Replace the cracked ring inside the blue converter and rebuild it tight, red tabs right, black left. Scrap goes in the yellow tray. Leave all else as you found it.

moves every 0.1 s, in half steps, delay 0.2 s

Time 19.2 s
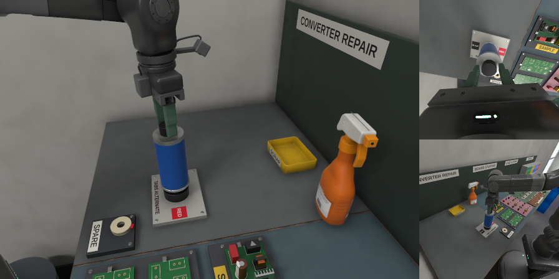C534 R475577374500600500548500412043e402486327

R498498499500546500500
R498500499501586498500
R498500499501606498500
R498498499500610500500
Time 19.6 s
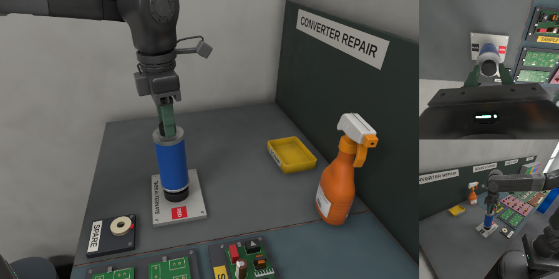C534 R475577374500600500526500404043e402486327

R498498499502610501500
R498500499500610500500
R498500499500610500500
R497498500500610500500
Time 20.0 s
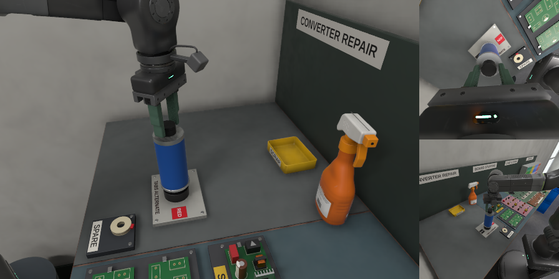C534 R475577374500600500448500415043e402486327

R498498499500610500500
R498498499500610500500
R498500499500610500500
R498500499500610500500
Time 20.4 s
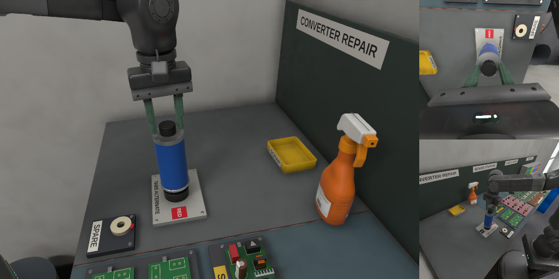C534 R475577374500600500402500480043e402486327

R498500499500610500500
R498498499500610500500
R498498499500610500500
R498498499501610498500
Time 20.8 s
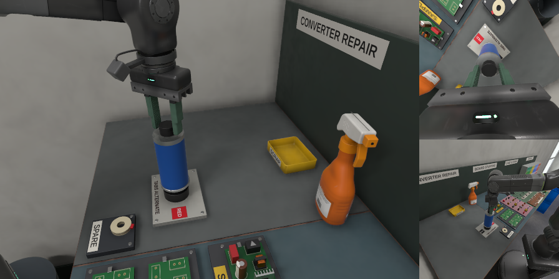C534 R475577374500600500419500559043e402486327

R498498499501610498500
R498498499500608500500
R498500499500608500500
R498500499500610500500
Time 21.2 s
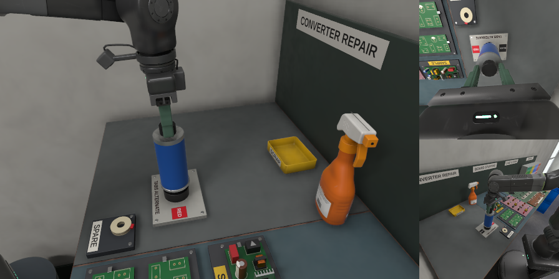C534 R475577374501600500488500599043e402486326

R497498500502610501500
R498498499501610498500
R498500499500610500500
R497500497500610500500
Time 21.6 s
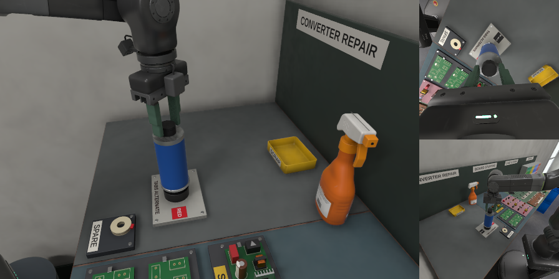C534 R475577374500600500564500577043e402486327

R498498499500610500500
R498498499501610498500
R498498499501610498500
R498498499500602500460
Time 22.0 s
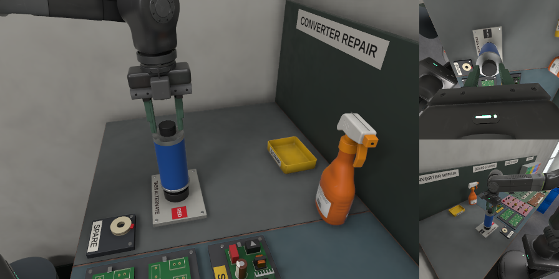C534 R475577374500600500600500495043e402486327

R497500500500564500460
R497500500500524500460
hold
R498498499500500500460
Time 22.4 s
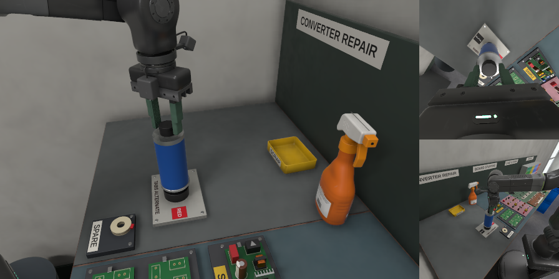C534 R475577374500600500586500449043e402486327

hold
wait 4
R498498499500454500500
R498498499500408500500
R498498499500392500500
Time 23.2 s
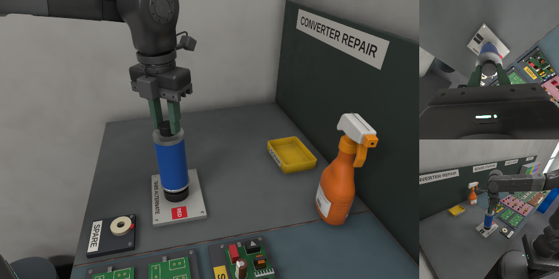C534 R475577374500600500587500451033e402486327

R498498499500390500500
R497498500500390500500
R497498500500390500500
R497498500500390500500
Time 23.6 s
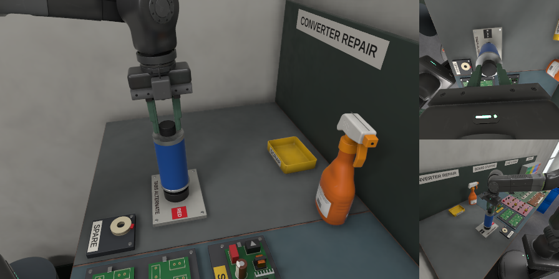C534 R475577374500600500596500530033e402486327

R496498499500390500500
R496498499500390500500
R497498497500390500500
R497498497498390499500
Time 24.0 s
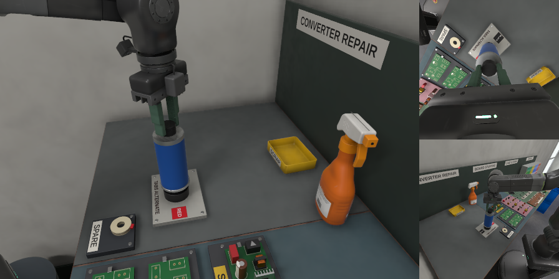C534 R475577374500600500544499590033e402486326

R497498497498390499500
R497498497500390500500
R497498497498390499500
R497498497498390499500
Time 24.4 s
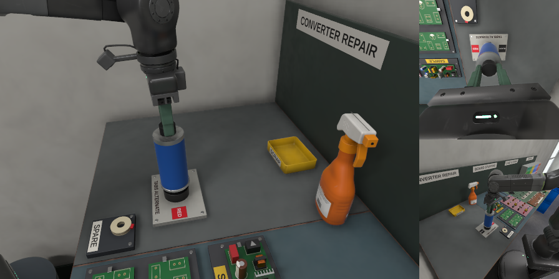C534 R475577374500600501464499593033e402486326

R497498497498390499500
R497498497498390499500
R497498497498390499500
R497498497498390499500
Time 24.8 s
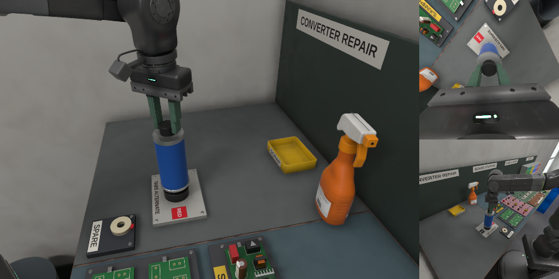C534 R475577374500600501407500537033e402486326

R497498497500390497500
R497498497500390497500
R497498497500390497500
R497498497501390498500
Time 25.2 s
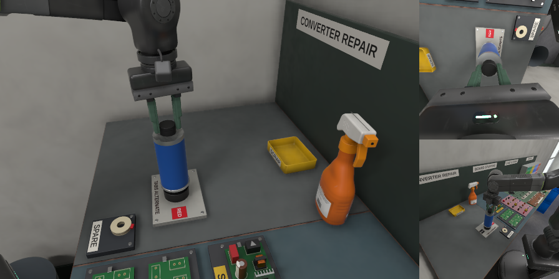C534 R475577374499600500410500457033e402486327

R497498497501390498500
R498498499501390498500
R498498499500390500500
R498498499500390500500
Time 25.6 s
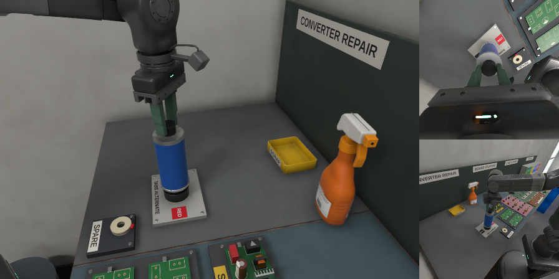C534 R475577374500600500470500405033e402486327

R498498499500398500510
R498498499500436500500
R498498499502476501500
hold
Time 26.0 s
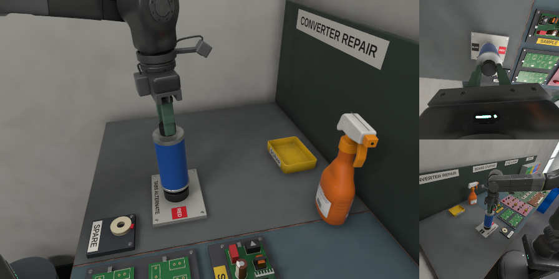C534 R475577374500600499544499410034e402486327

R498500499500508500500
R498500499500546500500
R498498499500586500500
R498498499500606500500
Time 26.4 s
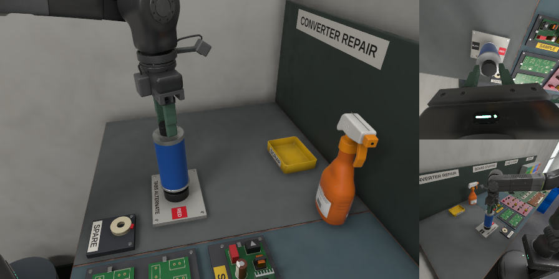C534 R475577374500600500542500409043e402486327

R498498499500610500500
R498500499500610500500
R498500499500610500500
R497498500500610500500
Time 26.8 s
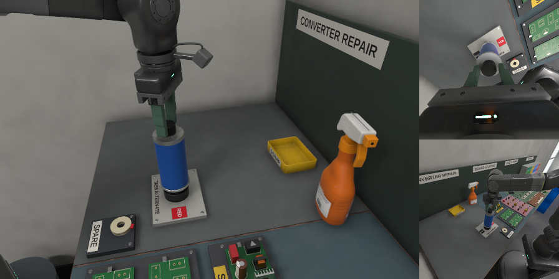C534 R475577374500600500466500406043e402486327

R497498500500610500500
R498498499500610500500
R498500499500610500500
R498500499500610500500
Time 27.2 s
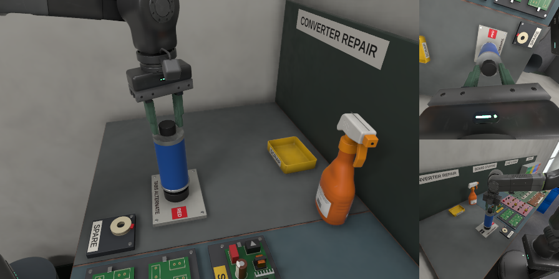C534 R475577374500600500404500470043e402486326

R498498499500610500500
R498498499500610500500
R498498499500610500500
R498500499500610500500
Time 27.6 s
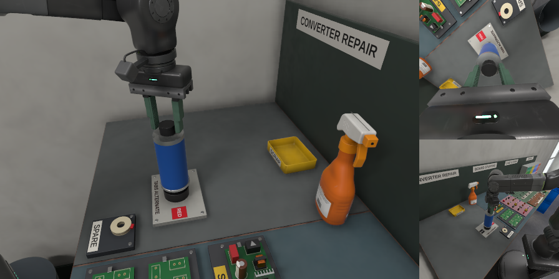C534 R475577374500600500413500550043e402486326

R498500499500610500500
R497500497500610500500
R497498497500610500500
R498498499500610500500
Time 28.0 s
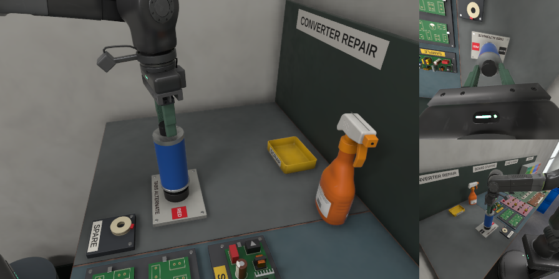C534 R475577374500600500468500595043e402486327

R500498500500608500500
R498500499501608498500
R498500499501610498500
R498498499500610500500
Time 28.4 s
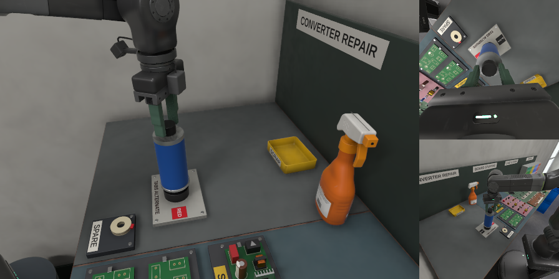C534 R475577374500600499547501588043e402486327

R498498499502610501500
R498498499501610498500
R498498499500610500500
R497500500500610500500
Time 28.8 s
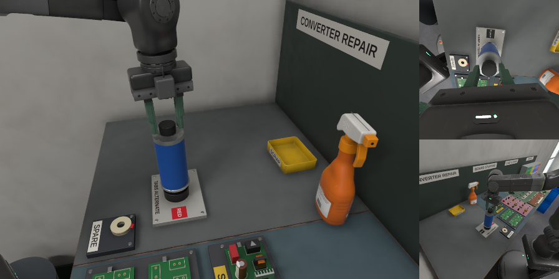C534 R475577374500600500597500526043e402486327

R498500499500602500460
R498498499500564500460
R498498499500524500460
hold
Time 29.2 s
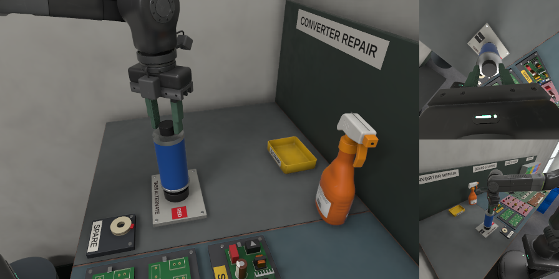C534 R475577374500600500586500450043e402486327

R498500499501500498466
hold
hold
hold
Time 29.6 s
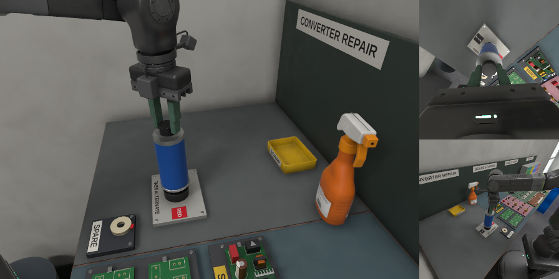C534 R475577374500600500585500448033e402486327

R498498499500454500500
R498498499498408499500
R498498499498392499500
R498500499500390500500
R498500499500390500500
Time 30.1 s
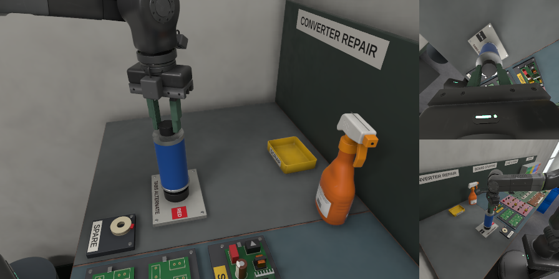C534 R475577374500600500598500479033e402486327

R498498499500390500500
R497498497500390500500
R498498499500390500500
R498500499500390500500
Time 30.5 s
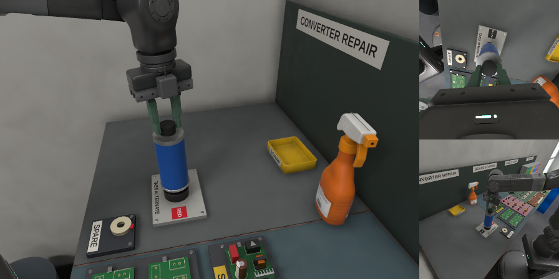C534 R475577374500600500582500557033e402486327

R498500499500390500500
R498498499500390500500
R498498499500390500500
R498498499498390499500
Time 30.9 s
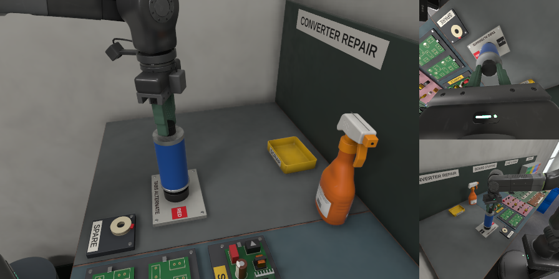C534 R475577374500600500514500599033e402486326

R497500497498390499500
R496498499500390500500
R497498497500390500500
R497498497500390500500
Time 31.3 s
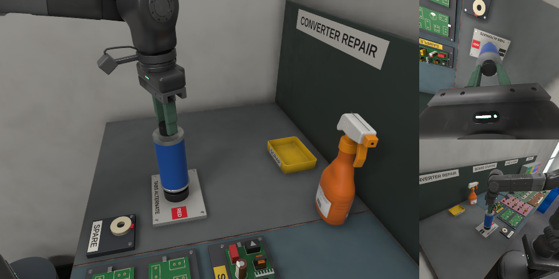C534 R475577374501600500437500578033e402486326

R497498497500392500500
R498498499498392499500
R498498499498390499500
R497496497500390500500
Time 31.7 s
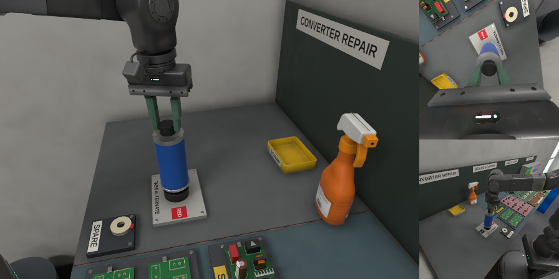C534 R475577374500600501400500507033e402486326

R498496499500390500500
R498496499500390500500
R498498499500390500500
R498498499500390500500
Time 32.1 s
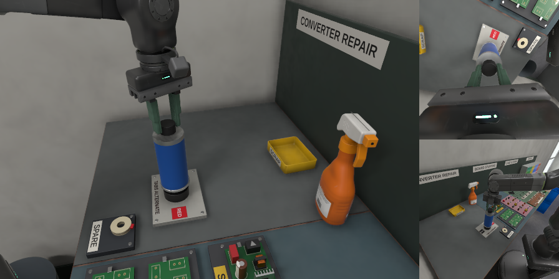C534 R475576374500600500427500432033e402486326

R498496499500390500500
R498496499501390498500
R498496499501398498500
R498498499500436500500
